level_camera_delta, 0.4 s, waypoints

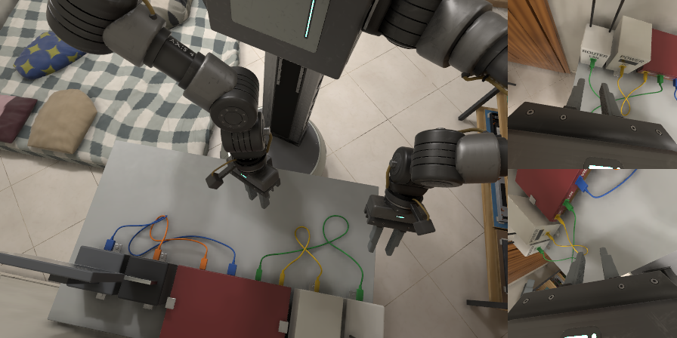R 11 697 185, 14 93 -35, -71 34 61, 29. L 284 709 75, -11 77 -63, -98 1 18, 29. Base. Camera 885, 0 94 35, 100 0 0

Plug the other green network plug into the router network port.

done
